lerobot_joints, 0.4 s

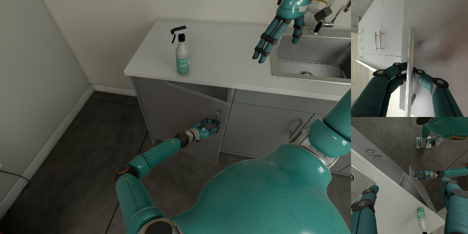R joints 39 147 24 87 -30 115 120, 323 -298 1236, 0 0 -100, 0 100 0, 126, tips 0 -75 146, 12 74 147, -12 74 147. L joints 84 26 -79 85 -39 4 7, 452 -242 752, 8 -97 -23, 100 8 0, 0, tips 0 6 144, 12 -5 145, -12 0 143. Torso joints 367. Camera 43 187 1558, 55 -26 -79, -51 -86 -7
{"right_j1.pos": 38.6, "right_j2.pos": 146.6, "right_j3.pos": 24.5, "right_j4.pos": 86.8, "right_j5.pos": -30.0, "right_j6.pos": 115.1, "right_j7.pos": 120.5, "right_grip.pos": 100, "right_thumb_x.pos": 0.0, "right_thumb_y.pos": -74.9, "right_thumb_z.pos": 145.6, "right_index_x.pos": 11.5, "right_index_y.pos": 73.6, "right_index_z.pos": 146.7, "right_middle_x.pos": -11.5, "right_middle_y.pos": 73.6, "right_middle_z.pos": 146.7, "left_j1.pos": 84.3, "left_j2.pos": 25.7, "left_j3.pos": -79.2, "left_j4.pos": 85.4, "left_j5.pos": -38.7, "left_j6.pos": 4.4, "left_j7.pos": 7.3, "left_grip.pos": 0, "left_thumb_x.pos": 0.0, "left_thumb_y.pos": 6.4, "left_thumb_z.pos": 143.8, "left_index_x.pos": 11.5, "left_index_y.pos": -4.7, "left_index_z.pos": 144.9, "left_middle_x.pos": -11.5, "left_middle_y.pos": -0.2, "left_middle_z.pos": 143.1, "t1.pos": 367.0}

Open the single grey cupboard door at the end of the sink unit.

{"right_j1.pos": 38.7, "right_j2.pos": 146.6, "right_j3.pos": 24.5, "right_j4.pos": 86.8, "right_j5.pos": -30.0, "right_j6.pos": 115.2, "right_j7.pos": 120.5, "right_grip.pos": 100, "right_thumb_x.pos": 0.0, "right_thumb_y.pos": -74.9, "right_thumb_z.pos": 145.6, "right_index_x.pos": 11.5, "right_index_y.pos": 73.6, "right_index_z.pos": 146.8, "right_middle_x.pos": -11.5, "right_middle_y.pos": 73.6, "right_middle_z.pos": 146.8, "left_j1.pos": 79.2, "left_j2.pos": 39.3, "left_j3.pos": -75.9, "left_j4.pos": 96.1, "left_j5.pos": -39.0, "left_j6.pos": 19.4, "left_j7.pos": 2.8, "left_grip.pos": 0, "left_thumb_x.pos": 0.0, "left_thumb_y.pos": -14.5, "left_thumb_z.pos": 131.9, "left_index_x.pos": 11.5, "left_index_y.pos": 12.9, "left_index_z.pos": 136.0, "left_middle_x.pos": -11.5, "left_middle_y.pos": 11.3, "left_middle_z.pos": 137.1, "t1.pos": 366.8}
